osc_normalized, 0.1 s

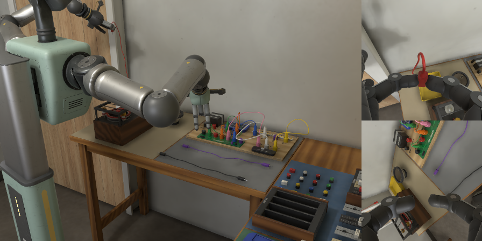R 478 -348 283, 55 44 -71, -48 -52 -70, 16, tips 0 -18 129, 23 102 130, 0 16 131, -23 102 129. L 615 369 486, 80 -13 -58, -13 -99 4, 6, tips 0 14 128, 23 -79 145, 0 -10 130, -23 -78 145. Base. Camera -618 -1285 849, 66 63 -40, 68 -73 -3

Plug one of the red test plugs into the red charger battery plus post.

[0.000, 0.000, 0.000, 0.000, 0.000, 0.000, 0.75, 0.000, 0.000, 0.000, 0.000, 0.000, 0.000, 0.000, 0.000, 0.000, 0.000, 0.000, 0.000, 0.058, 0.001, 0.101, 0.010, -0.066, -0.006, 1.00, 0.000, 0.000, 0.000, 0.000, 0.000, 0.000, 0.000, 0.007, 0.000, 0.000, 0.000, 0.000, 0.000, 0.000, 0.000]
